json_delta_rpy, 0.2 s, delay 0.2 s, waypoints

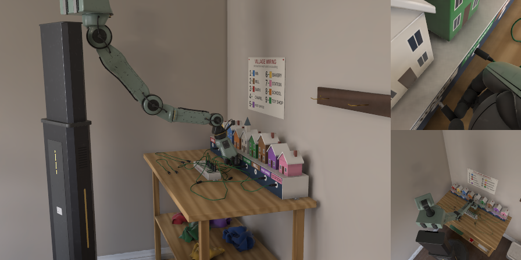R 656 -327 41, 47 34 -82, -27 -82 -50, 0, tips 23 47 128, 24 70 130, 8 55 75, -14 52 67. Base. Camera -1096 -1793 613, 70 69 -17, 70 -71 -2

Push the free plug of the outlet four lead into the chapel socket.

{"arm": {"position": {"x": 7.0, "y": -4.3, "z": 2.0}, "rotation": {"roll": 0.0, "pitch": 0.0, "yaw": -0.2}, "thumb": {"thumb_x": 1.8, "thumb_y": 8.8, "thumb_z": -5.5}, "index": {"index_x": 1.1, "index_y": -6.4, "index_z": -3.0}, "middle": {"middle_x": 0.0, "middle_y": 0.0, "middle_z": 0.1}, "ring": {"ring_x": 0.0, "ring_y": 0.0, "ring_z": 0.1}}, "base": {"forward": 0.3, "left": 0.0, "turn_left": 0.0}}
